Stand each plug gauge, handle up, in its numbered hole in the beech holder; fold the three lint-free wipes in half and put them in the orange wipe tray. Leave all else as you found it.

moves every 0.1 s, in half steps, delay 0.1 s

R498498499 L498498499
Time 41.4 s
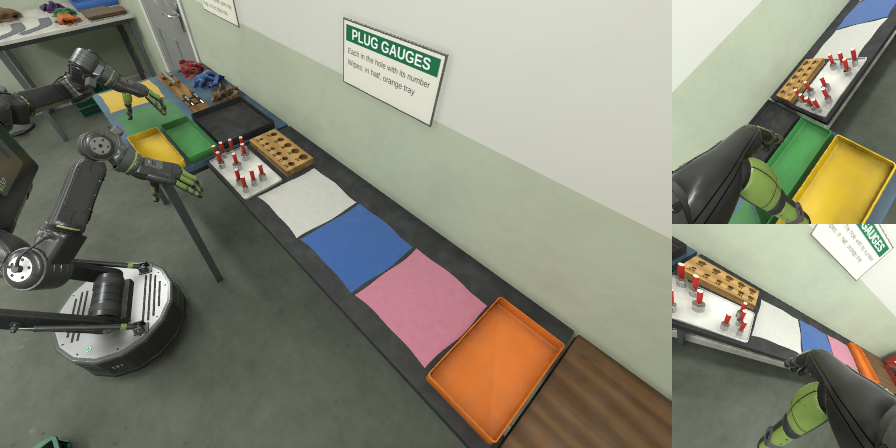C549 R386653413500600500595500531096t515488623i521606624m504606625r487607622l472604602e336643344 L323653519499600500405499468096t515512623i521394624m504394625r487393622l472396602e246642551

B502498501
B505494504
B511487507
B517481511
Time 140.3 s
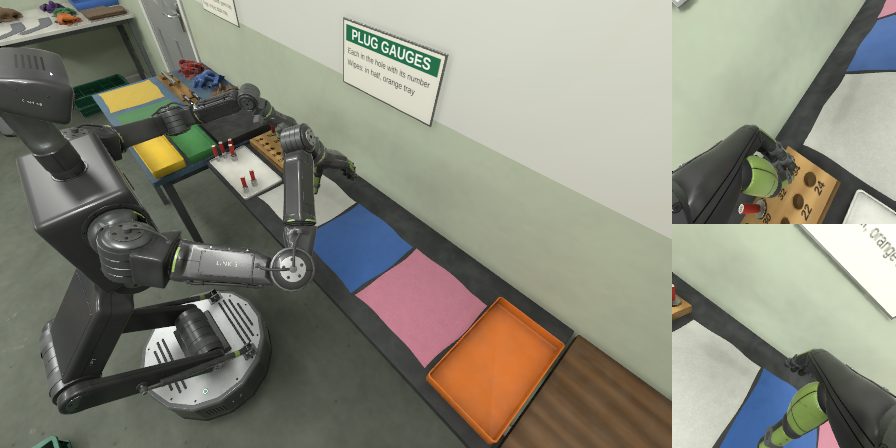C549 R495653424500600500577500564096t515488623i521606624m504606625r487607622l472604602e474643341 L455673494499600501402499479000t515460624i524448625m507447625r490459562l478460556e358645495

L479456503i500487500m500487500
L459462506500498500500r500500502
L442476510500496500500r500499501
L431490513500494500500
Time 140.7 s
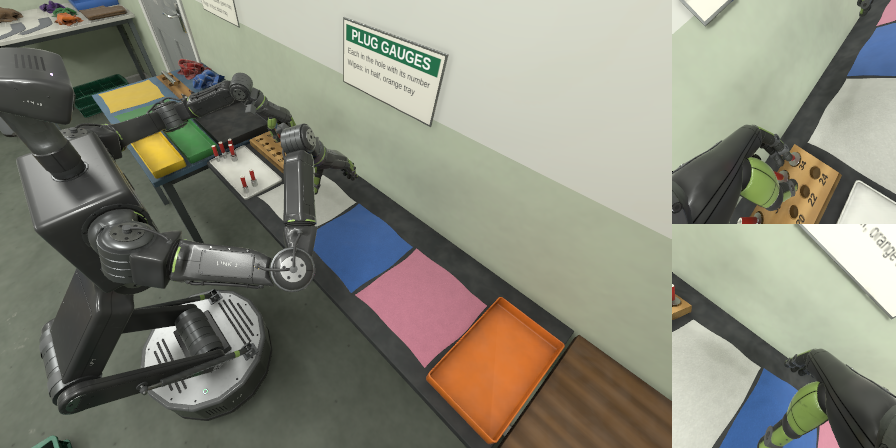C549 R495653424500600500577500564096t515488623i521606624m504606625r487607622l472604602e474643341 L449665495499600501402499478026t515473624i524433625m507432625r490461566l478461559e356642497

L428498514500492500500
L429498512500492500500
L429498512500494500500
L429498512500494500500
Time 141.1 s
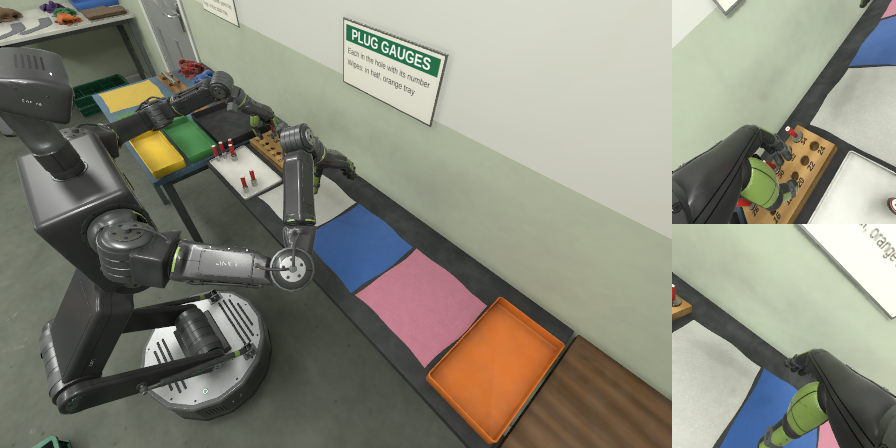C549 R494653424500600500577500564096t515488623i521606624m504606625r487607622l472604602e474643341 L434664499500600501404500473027t515474624i524432625m507432625r490460566l478461559e341643500

L429500512500494500500
L431498513500494500500e431490505
L431498513499494502500
L429498512500494500500
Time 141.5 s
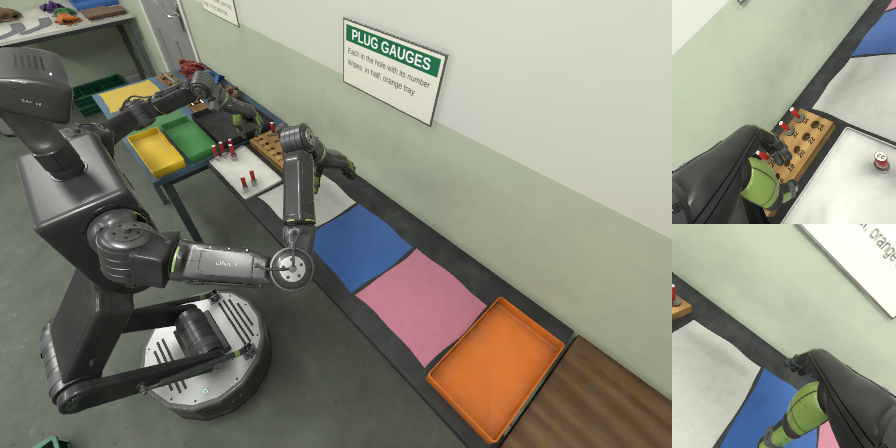C549 R494653424500600500577500564096t515488623i521606624m504606625r487607622l472604602e474643341 L418664502500600501405501468027t515474624i524432625m507432625r490460566l478461559e325643502

L429500510500492500500
L431498513500492500500
L437504512
L444512510
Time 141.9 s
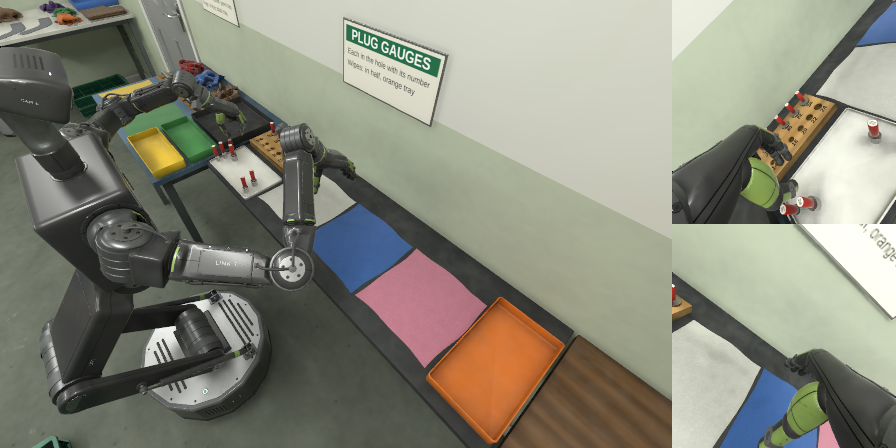C549 R494653424500600500577500564096t515488623i521606624m504606625r487607622l472604602e474643341 L403664505501600502407501463027t515474624i524432625m507432625r490460566l478461559e309639501

L461524506
L479530503500498500500
L489528501
L496516499
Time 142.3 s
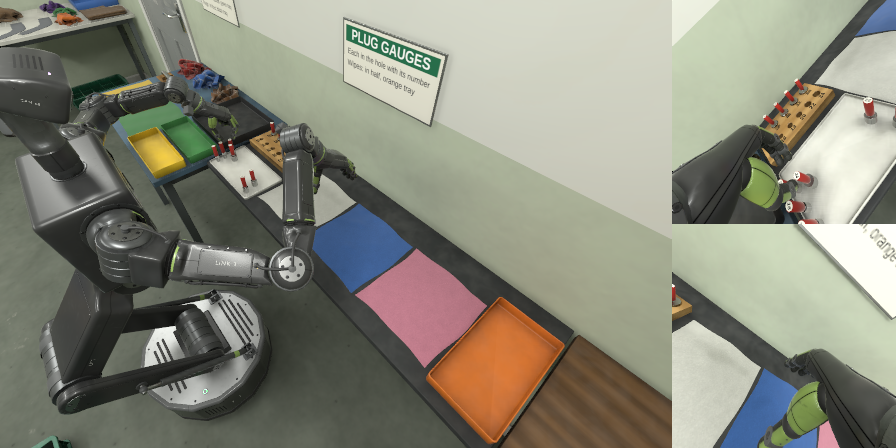C549 R494653424500600500577500564096t515488623i521606624m504606625r487607622l472604602e474643341 L395670507500600501407501462027t515474624i524432625m507432625r490460566l478461559e298637498

L501506498
hold
hold
L499498498
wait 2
L501500498
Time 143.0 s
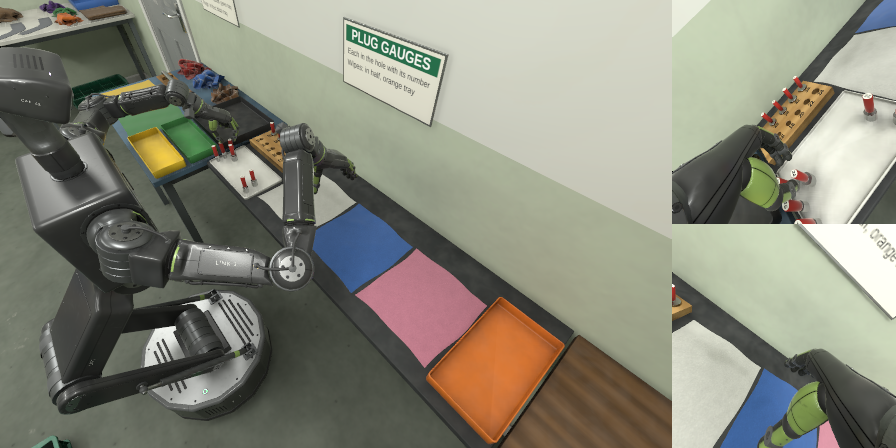C549 R494653424500600500577500564096t515488623i521606624m504606625r487607622l472604602e474643341 L395672507500600501407501462027t515474624i524432625m507432625r490460566l478461559e297637497

L500504500
L500510500499500502500
L500516500
L501518498
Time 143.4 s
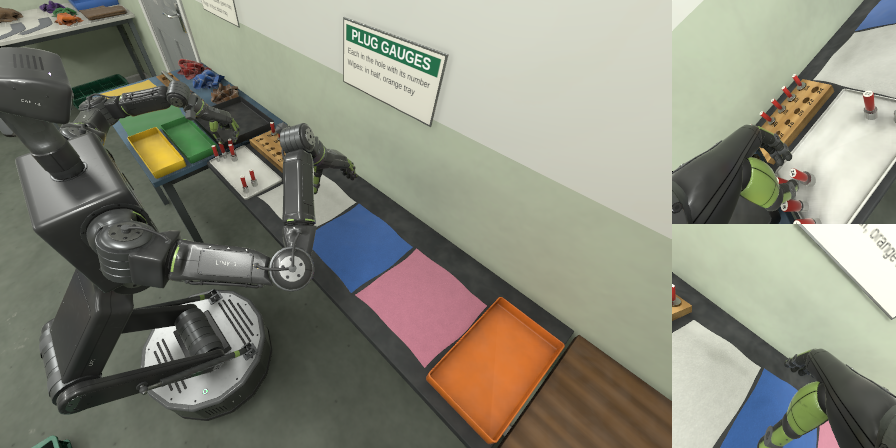C549 R494653424500600500577500564096t515488623i521606624m504606625r487607622l472604602e474643341 L395674507500600501407500462027t515474624i524432625m507432625r490460566l478461559e297638497

L499518498
L498516499500502500500
L500516500
L501516498
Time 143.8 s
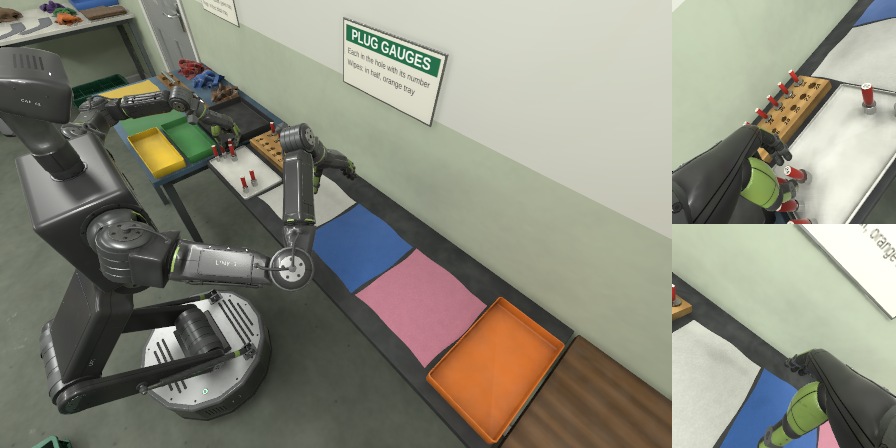C549 R494653424500600500577500564096t515488623i521606624m504606625r487607622l472604602e474643341 L395679507499600501407500463027t515474624i524432625m507432625r490460566l478461559e297639497

L499516498498500501500
L498512499
L501506498
hold
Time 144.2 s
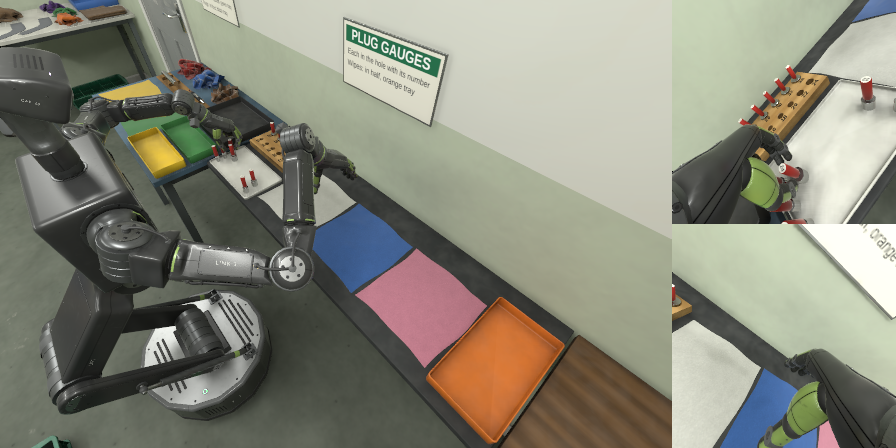C549 R494653424500600500577500564096t515488623i521606624m504606625r487607622l472604602e474643341 L395682507499600500407498463027t515474624i524432625m507432625r490460566l478461559e297640497

hold
L499498498
hold
Lt500496500i500505500m500504500
hold
Lt500496500i500505500m500504500
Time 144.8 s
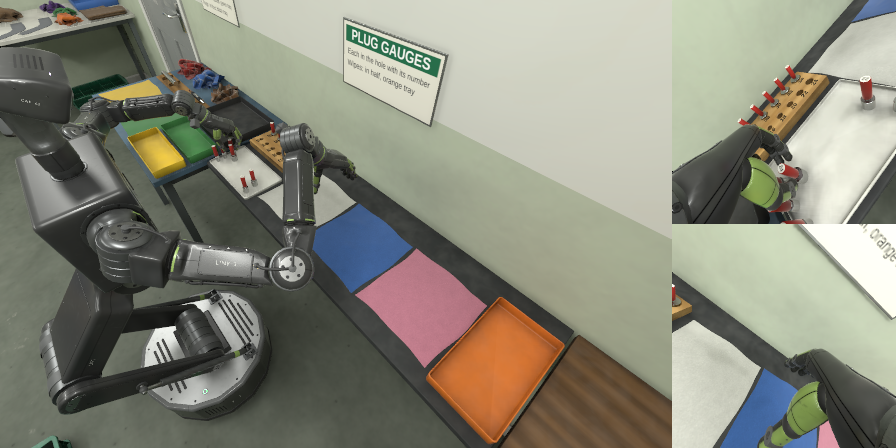C549 R494653424500600500577500564096t515488623i521606624m504606625r487607622l472604602e474643341 L395682507499600500407499463023t515472624i524435626m507434625r490460566l478461559e297640497

Lt500496500i500505500m500504500
Li500505500m500504500
Lt500497500i500506500m500504500
Lt500497500i500506500m500504500
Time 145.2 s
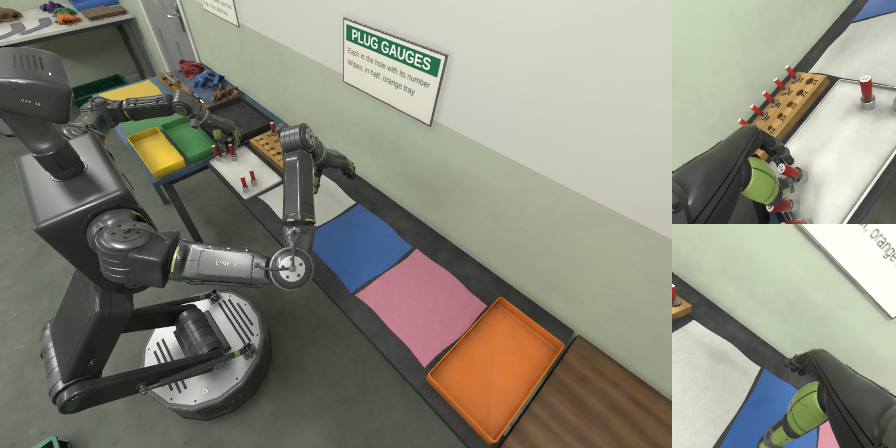C549 R494653424500600500577500564096t515488623i521606624m504606625r487607622l472604602e474643341 L395682507499600500407499463013t515468624i524441626m507438625r490460566l478461559e297640497

Lt500497500i500506500m500504500
Lt500499500i500506499m500502500
Lt500495499i499503499m500502499
Lt501488496i498504498m499504498r500500497l501500498
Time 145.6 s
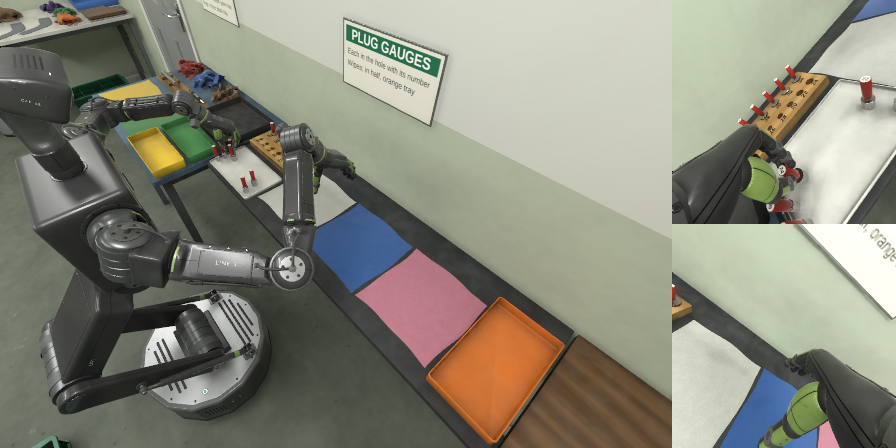C549 R494653424500600500577500564096t515488623i521606624m504606625r487607622l472604602e474643341 L395682507499600500407499463008t515467625i525447626m507441625r490460566l478461559e297640497

Lt502482493i498505497m499507496
Lt502484494i498506497l501500497
Lt501485495i498508497m500509496r500500497
Ll500500498
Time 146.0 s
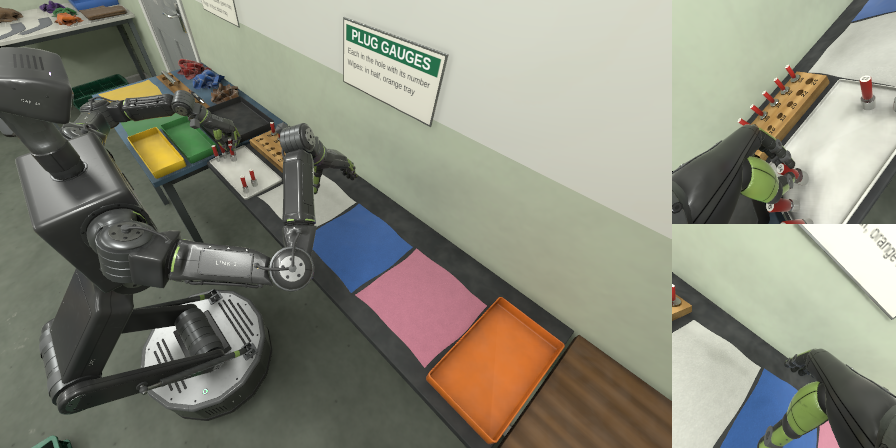C549 R494653424500600500577500564096t515488623i521606624m504606625r487607622l472604602e474643341 L395682507499600500407499463005t516463623i524446625m506441625r490460563l479461557e297640497

Lr500500497l500500498
Lr500500497l500500498
hold
Lr500499497l500499498
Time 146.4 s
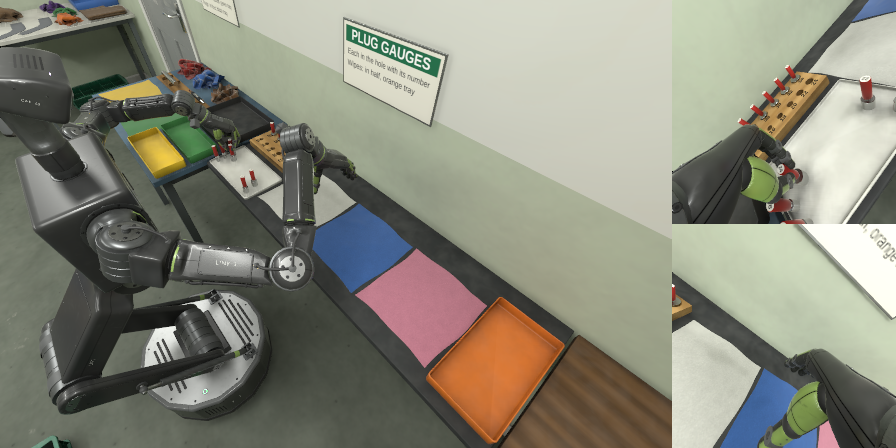C549 R494653424500600500577500564096t515488623i521606624m504606625r487607622l472604602e474643341 L395682507499600500407499463005t515464624i524447625m506441625r491460559l479461554e297640497

L501498498
hold
Lr499499499l500499498
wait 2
L501490498r500499499l500499499
L501482496
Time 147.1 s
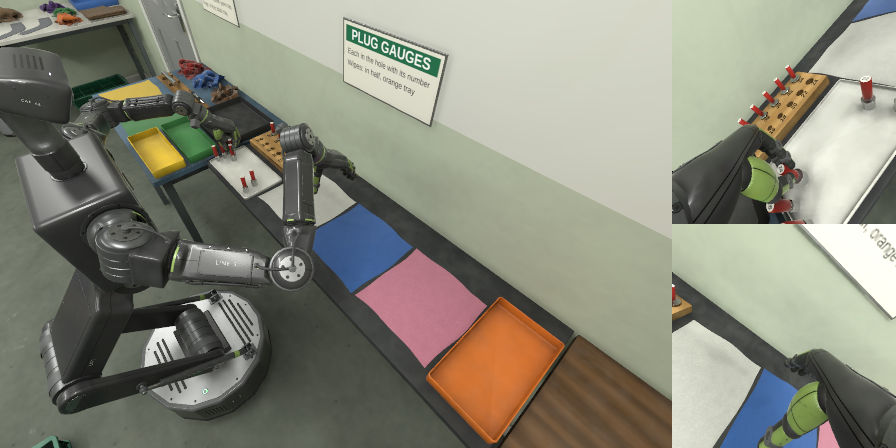C549 R494653424500600500577500564096t515488623i521606624m504606625r487607622l472604602e474643341 L395682507499600500407499463005t515464624i524447625m506441625r490458557l478459551e297640497

L501470496
L499458498
L499444498
L501436498
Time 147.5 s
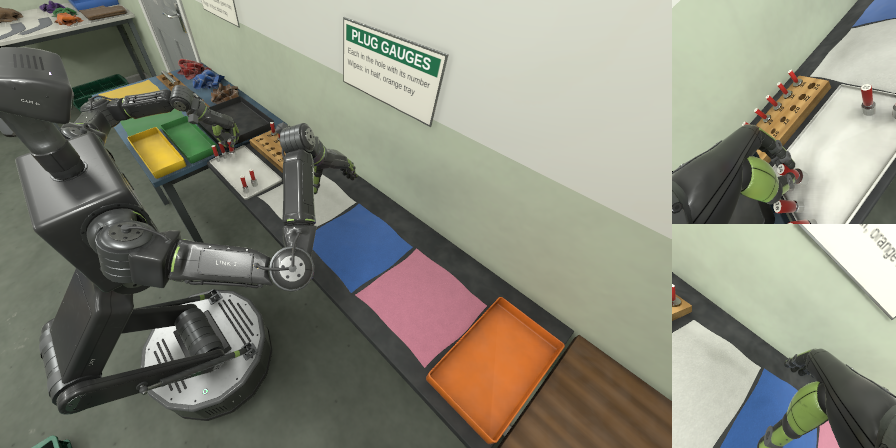C549 R494653424500600500577500564096t515488623i521606624m504606625r487607622l472604602e474643341 L396677507499600500407499463005t515464624i524447625m506441625r490458556l478458551e298639497

L505430495
L512430493
L534444488502502501500e556498517
L558462484502504501500e572504519
